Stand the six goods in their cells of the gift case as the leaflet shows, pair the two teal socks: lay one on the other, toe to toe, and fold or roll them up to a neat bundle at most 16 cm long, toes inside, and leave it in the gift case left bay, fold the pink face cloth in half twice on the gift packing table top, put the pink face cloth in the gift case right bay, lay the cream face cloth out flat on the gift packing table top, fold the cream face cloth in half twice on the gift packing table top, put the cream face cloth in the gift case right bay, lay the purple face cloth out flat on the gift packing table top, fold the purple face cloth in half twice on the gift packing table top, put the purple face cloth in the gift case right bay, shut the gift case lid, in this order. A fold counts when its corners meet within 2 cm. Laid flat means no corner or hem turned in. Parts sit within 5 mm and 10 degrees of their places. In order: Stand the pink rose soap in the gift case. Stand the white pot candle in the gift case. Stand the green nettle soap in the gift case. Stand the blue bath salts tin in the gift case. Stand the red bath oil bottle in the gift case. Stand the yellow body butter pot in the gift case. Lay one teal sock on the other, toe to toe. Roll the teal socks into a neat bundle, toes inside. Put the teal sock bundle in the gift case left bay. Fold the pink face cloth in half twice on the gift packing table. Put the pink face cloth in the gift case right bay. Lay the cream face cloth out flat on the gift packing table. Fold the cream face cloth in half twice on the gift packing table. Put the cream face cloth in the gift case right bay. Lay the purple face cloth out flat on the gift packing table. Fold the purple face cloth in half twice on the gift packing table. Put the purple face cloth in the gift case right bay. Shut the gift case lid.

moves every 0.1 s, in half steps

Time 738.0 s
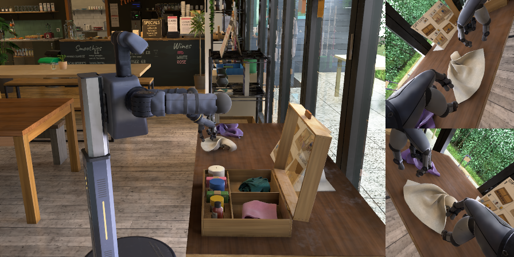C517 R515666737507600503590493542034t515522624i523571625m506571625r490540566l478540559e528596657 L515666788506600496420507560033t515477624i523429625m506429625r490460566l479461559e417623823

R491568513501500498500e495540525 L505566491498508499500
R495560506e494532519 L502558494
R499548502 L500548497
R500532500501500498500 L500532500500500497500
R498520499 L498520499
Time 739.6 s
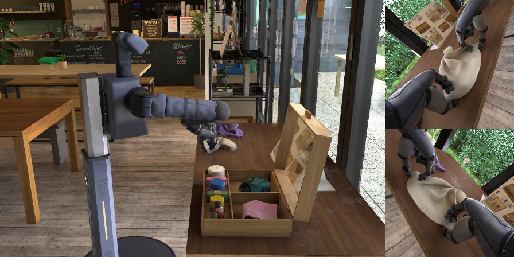C517 R516680740510599505590489542018t515529624i523563625m506561625r490540566l478540559e527606661 L518680785509599493422511562016t515470624i523438625m506439625r490460566l479461559e418630819

R507498504497500503500t500504500i500496500m500495500 L507498495502500504500t500496500i500505500m500505500e513490500
R506498502498500506500t500504500i500496500m500495500 L507498495503500505500t500496500i500505500m500505500
R504498501t500504500i500496500m500494500 Lt500495500i500505500m500505500
Rt500504500i500495500m500494500 Lt500495500i500505500m500505500
Rt500504500i500495500m500494499 Lt500495500i500506500m500506500
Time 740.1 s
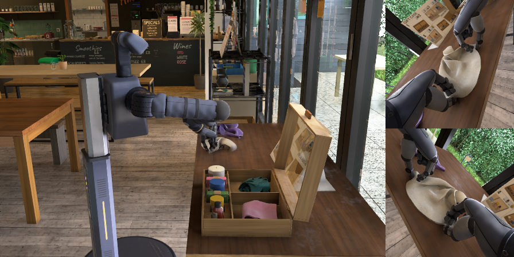C517 R518679740507600504590492542006t515534624i524557625m506553626r490540566l478540559e527606660 L519679784506600495422508562005t515465625i524445626m506446626r490460566l479461559e421629819

Rt500504500i500495500m500494499 Lt500494500i500506500m500506500
Rt500504500i500495500m500495500 Lt500492499i500507498m500506499
Rt500505500i500495500 Lt500491498i499506498m500505498
Rt500505500i500494499 Lt501481494i498509497m499509495r500500498l500500498
Rt500506500 Lt502473490i496511495m498512493r500500497
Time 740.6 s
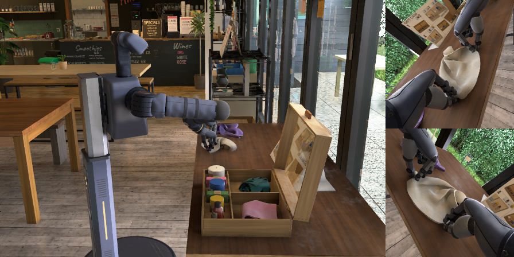C517 R518679740507600504590492542000t515539625i524550626m506547626r490540566l478540559e527606660 L519679784506600495422508562001t515466626i525450626m507449627r490460566l479461559e421629819

Rt500507499 Lt502472489i496512495m498513493l501500497
Rt499508499 Lr500500497
Rt500506498i499498499m500498498 Lt503474490r500500497l501499497
Rt501512495i498494497m499494496r500501498l501500499 Lm503511494
Rt501519492i496490496m499490494r500500497l501500497 Lr500500497l500500498
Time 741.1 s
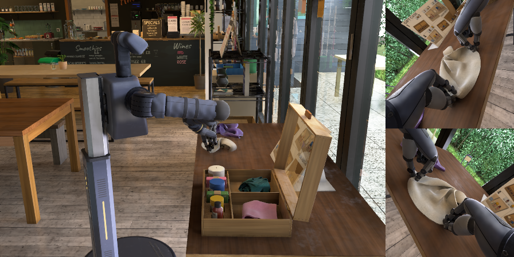C517 R518679740507600504590492542000t515541625i524549625m507548626r490540566l478540559e527606660 L519679784506600495422508562000t513464625i525450626m502450626r490460561l479460555e421629819

Rt502523490i496489495m498489494 Ll500500498
Rr500500497 Lr500499497l500500498
Rr500500497l500500498 L500502500l500499498
R500494500500500497500l501500498 L500498500497500497500r500499498l500499498
R500486500502500494500r500500497l501501498 L500490500495500493500r500499498
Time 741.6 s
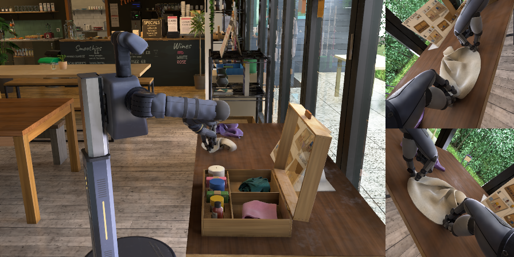C517 R518679740508600504590491542000t516542625i524548625m508546625r490540561l479540555e527605661 L519679784507600494422509562000t513464625i525450626m503450626r490459558l478459552e421629819

R503472500505500488500r500500497l500501498e503484500 L502474501492498491500l500499499
R507460498506500487500l500500498e504472498 L502460501492494488500r500499499
R510454498505500488500r500501497l500500498 L503454503493490489500r499499499
R511456496504500493500l500501498 L503454503495488493500
R511466496t499505499i499501500m499502499r500502499l500501499 L504464501497488497500r500499499
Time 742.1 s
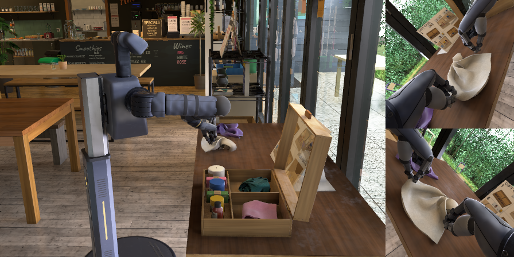C517 R520668740518598508589480541000t516542625i524548625m508546625r490541557l479541552e528600659 L520669785516598489419520556000t513463625i525451625m503450626r490458556l478458551e417627821

R508478497501500498500r500501503l500500502 L503476500498492499500
R503488500t499503499m499502499r500500504l500499504 L501488498498496499500r500499500
R500496500m499500500r500499505l500499504
Rm499500500l501499503
Rt500503498
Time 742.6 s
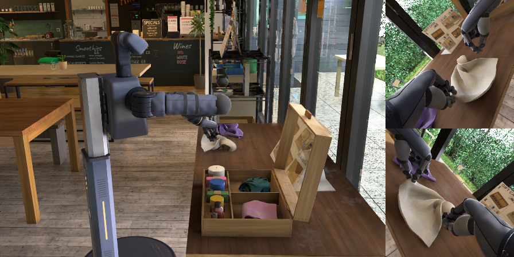C517 R521665740518598509589480541000t516542625i524551626m506550625r491541562l478540556e528598658 L520665785517598489417521552000t513463625i525451625m503450626r490457556l478458551e416626822

Rm500499499
Rt500504498
Rr499500499l500500499
R497502500500502500500t500499500i500502500m500504500r499500500l500501500
R495502503499504502500t500489501i501513502m500514501r500500502l500500502
R490504505497506503500t500481501i501519501m500516501r500500502l500500502
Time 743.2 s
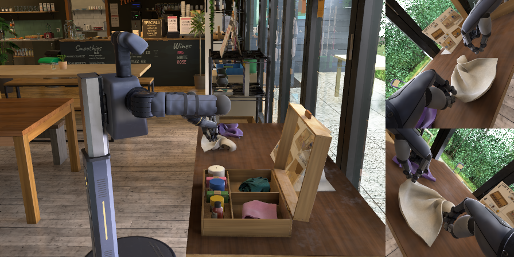C517 R520666740518598508590480539005t515538624i524557627m506558625r490540564l479540557e528599659 L520666785517598489417521552000t513463625i525451625m503450626r490457556l478458551e416626822

R488508505498506506500t500482500i499512499m500517500r500500502
R485510505498508509500i499510499r500500502l500500501
R481510507498510509500i499505499m500506500
R481512507496512507500
R481514507495512509500l500499501
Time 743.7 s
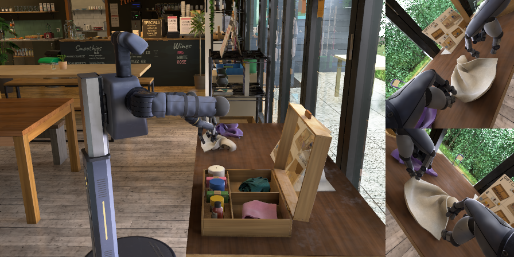C517 R515669742511599504594488532033t516523624i523571625m506571625r490540566l479540559e527602664 L520666785517598489417521552000t513463625i525451625m503450626r490457556l478458551e416626822

R481516507498510509500e493510523
R481520507498510509500
R486530504498508506500
R495536503
R499534502
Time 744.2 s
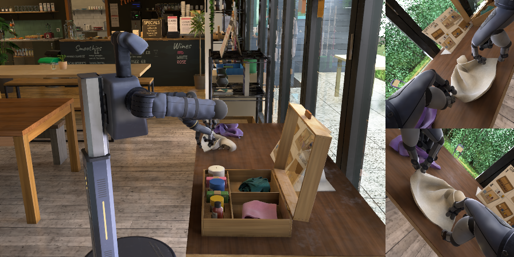C517 R512676743506600502596494526034t515522624i523571625m506571625r490540566l478539560e525607669 L520666785517598489417521552000t513463625i525451625m503450626r490457556l478458551e416626822

R500528500
R500520497
R498512499
R500504500
R500502500
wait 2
Rt499500501i501500500
hold
R503502500t500504500i500495500m500495500
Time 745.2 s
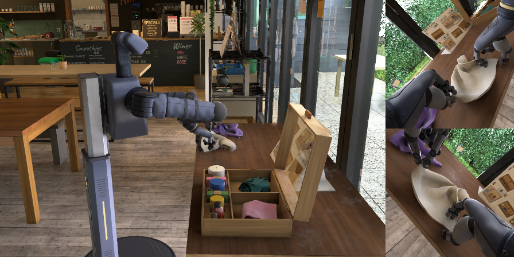C517 R512680743506600502596493526034t515523625i524571625m506571625r490540566l478539560e525610670 L520666785517598489417521552000t513463625i525451625m503450626r490457556l478458551e416626822

Rt500505500
R507504501t500506500i500495500m500495500 L502500501
R509502502t500505500i500495500m500495500
R509502502t500505500i500495500m500495500
R509502502t500506500i500495500m500495500e502490501 L500500500
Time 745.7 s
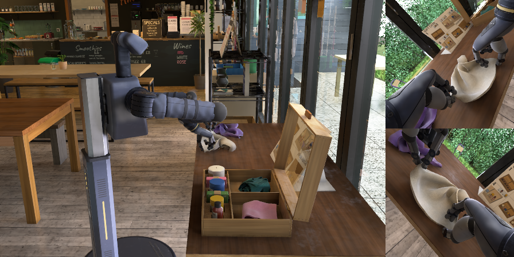C517 R513680743506600502596494526020t515528625i524563625m506563625r490540566l478539560e525610669 L520666785517598489417521552000t513463625i525451625m503450626r490457556l478458551e416626822

R509502502499500502500i500495500m500495500e503494497
R509500502499500504500t500506499i500495500m500496500e502496494
R508500499498500509500t500506499i500495500m500496500
R510500501497500513500t500506499i500495500m500496500
R509500502497500513500i500495500m500496501
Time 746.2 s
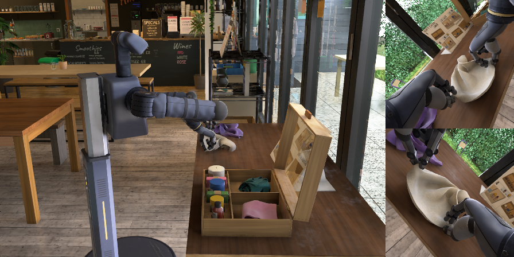C517 R515680744502600500597498526008t515534624i524557625m506557625r490540566l478539560e525608668 L520665785517598489417521552000t513463625i525451625m503450626r490457556l478458551e416626822

Rt500505500i500495500m500496501
Ri500494500m500496501
Rt500507500i500494499m500495500
Rt500502499i499494498m500494499
Rt500506498i499497499m500497499
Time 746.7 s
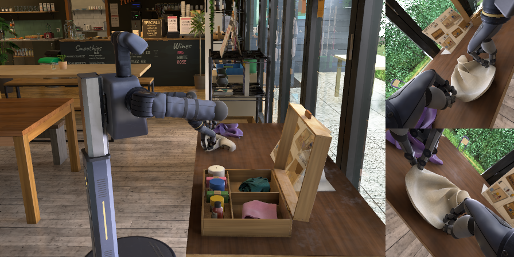C517 R516679744497600499597503526003t515534626i525551626m506553626r490540566l478539560e526608667 L520666785517598489417521552000t513463625i525451625m503450626r490457556l478458551e416626822

Rt500515496i498494498m500494497r500500499l501501499
Rt502523493i497491497m499491495r500500497l501500497
Rt502528490i496489495m499489494
Rr500500497l501500497
Rr500500497l501500497
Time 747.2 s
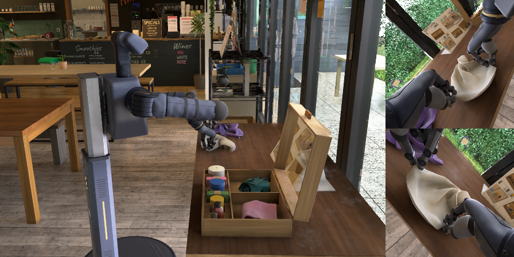C517 R516679744497600499597503526001t515535626i523550626m508552626r490540563l479539557e526608667 L520666785517598489417521552000t513463625i525451625m503450626r490457556l478458551e416626822

Ri497488495
Rr500500497l500500498
R498502499500500497500r500500497l500500498 L500498500
R498498499501500496500l500500498 L502492501500498500500
R498494499502500491500r500501497l500501498 L502486501500494500500
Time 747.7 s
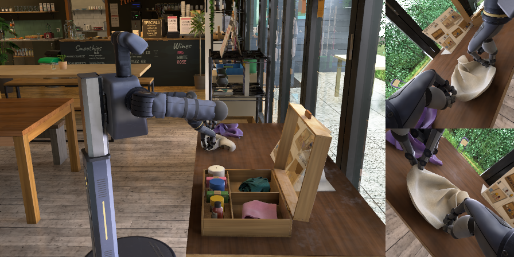C517 R516679744499600500597501526001t516535626i524550626m508551626r490540559l479539553e525607667 L520665785517598489417521552000t513463625i525451625m503450626r490457556l478458551e416626822

R498490499503498487500 L502478501500492500500
R498482499504498483500 L503474500501490498500
R503474497505498478500r499501499l500501499 L504472501500488497500
R510464495507494480500e504474498 L503474503498486499500
R522452493505490485500r499501499l500501499e511462478 L502474501498486499500
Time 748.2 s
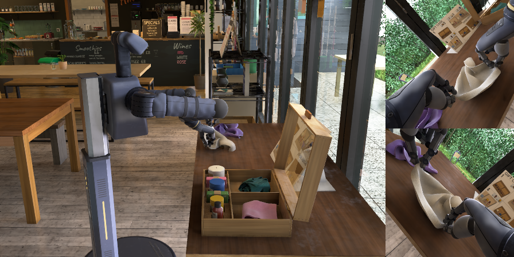C517 R517674744513599504595486527000t515536625i524550626m508551626r490541557l479541552e526604668 L521659785520598490413522544000t513463625i525451625m503450626r490457556l478458551e415624823

R532444488502488491500r500502499e513456464 L503476500500486497500
R536442486502486494500l500501500e512452455 L503476500500486497500
R534442485501486496500 L503476503500486500500
R532440488501488496500 L503476503500486500500
R529442491503492497500 L503478500500488497500
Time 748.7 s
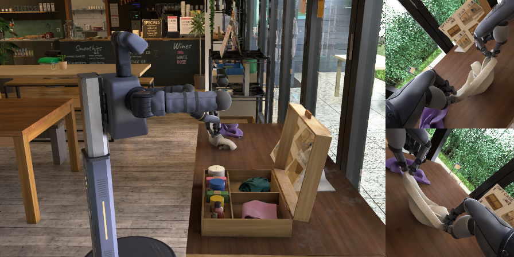C517 R526657740520598508590478539000t515536625i524550626m508551625r490543556l478542551e529593657 L522652786522597493408523530000t512463625i525451625m503450626r490457556l478458551e415622824

R523450491503494497500 L502480501500490497500
R516462493501494496500 L502486501500490500500
R511476496 L500490500
R508486497500498500500 L500494500500498500500
Re500490494
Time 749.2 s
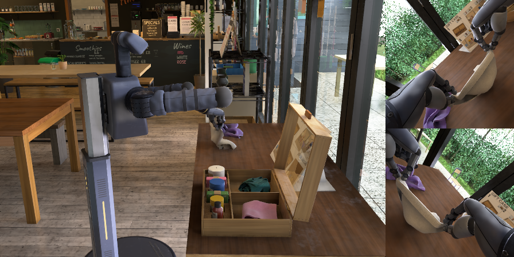C517 R531648739522597510587476542000t515536625i524550626m508551625r490543556l478542551e529588650 L522648786523597494406524524000t512463625i525451625m503450626r490457556l478458551e415621824

hold
hold
hold
hold
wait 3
R506492500 L502492501500496500500
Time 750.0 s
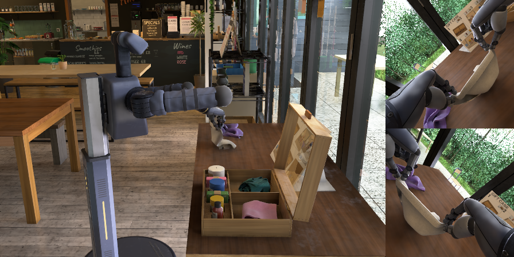C517 R531648739522597511587476542000t515536625i524550626m508551625r490543556l478542551e529587650 L523648786523597494406524524000t512463625i525451625m503450626r490457556l478458551e415621824

R511482499501498498500 L504482501500492497500
R517470499503496497500 L507468498500488497500e507486504
R523460498 L507460498500482497500
R530450499501496496500 L510450498501478496500
R534444500501494496500e495468475 L511446499501476496500
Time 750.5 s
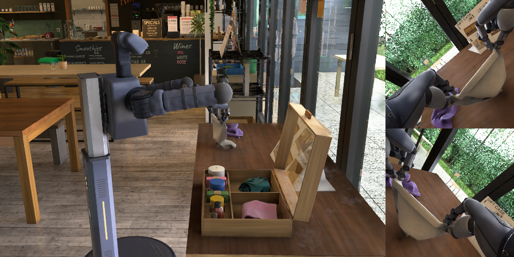C517 R537638739524596512585473545000t515536625i524550626m508551625r490543556l478542551e528583646 L525638786527596498404527509000t512463625i525451625m503450626r490457556l478458551e418619824

R535442499503494497500e494468474 L511442499501476496500
R535440499504494495500e494472474 L511442499501474496500
R537440497502494494500 L513440498501474496500
R537440497501494496500 L511440499501474496500
R538442498503496497500 L511440499501474496500
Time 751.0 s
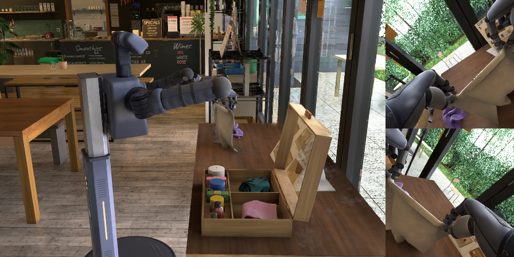C517 R547622739526595516582469549000t515536625i524551626m508551625r490543556l478542551e527575639 L528622786531595505406531485000t512463625i525451625m503450626r490457556l478458551e427614823

R535442499504496495500 L513442500501476496500
R530450499503496497500 L510450501501478496500
R525460498501496496500e493482489 L507460501501482496500
R518474497 L504474501501488498500
R513482498 L503484503500492500500
